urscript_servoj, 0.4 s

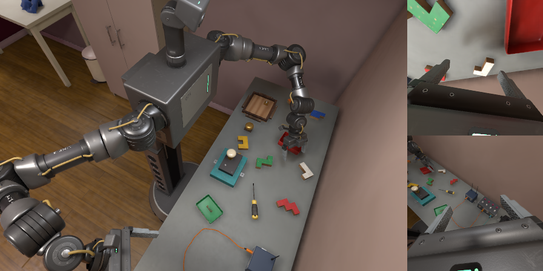R joints 85 123 -64 124 -46 37 -119, 325 -519 507, 71 48 -52, 68 -65 33, 110. L joints 74 41 -105 93 -40 -19 99, 578 245 96, 34 -24 -91, 57 82 0, 110. Torso joints 915. Base. Camera 460 -535 1173, -27 49 -83, 86 50 2
servoj([1.4868, 2.1490, -1.1203, 2.1640, -0.7992, 0.6423, -2.0690]) # right
rq_move(0) # right
servoj([1.2862, 0.7218, -1.8339, 1.6251, -0.6895, -0.3255, 1.7195]) # left
rq_move(0) # left
set_torso([0.915])
set_base([0.000, 0.000, 0.0000])

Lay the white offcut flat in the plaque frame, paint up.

servoj([1.2759, 0.6164, -1.8125, 1.3628, -0.6827, -0.1916, 1.6307]) # left
rq_move(130) # left
set_base([0.000, 0.000, -0.0001])
